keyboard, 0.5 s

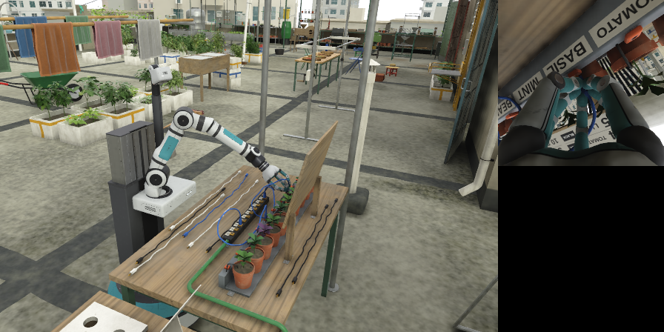R 219 891 1741, 71 62 -33, 56 -78 -27, 17, tips 0 -8 143, 10 2 145, 11 17 145, -10 18 146, -10 2 145. Base. Camera 983, 1 40 92, 100 -3 0

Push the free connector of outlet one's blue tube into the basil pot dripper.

> d3 f11 s1 x17
